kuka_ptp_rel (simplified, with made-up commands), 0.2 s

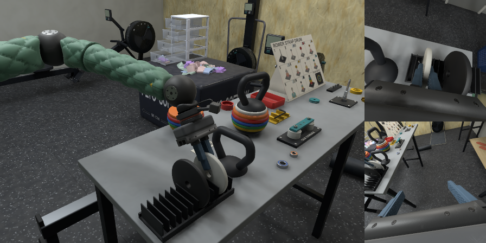R joints -21 49 67 121 -93 85 -16, 469 -738 214, 81 20 -56, 23 -97 -1, 110. L joints 95 16 -98 93 -75 49 -18, 758 -244 95, -1 -57 -82, -100 1 0, 13. Torso joints 531. Camera 302 -635 525, 60 66 -45, 74 -67 1

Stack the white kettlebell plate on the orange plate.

L: PTP_REL {A1 0.18, A2 0.23, A3 0.16, A4 0.19, A5 0.15, A6 0.19, A7 -0.01}
L: GRIP(0.0)
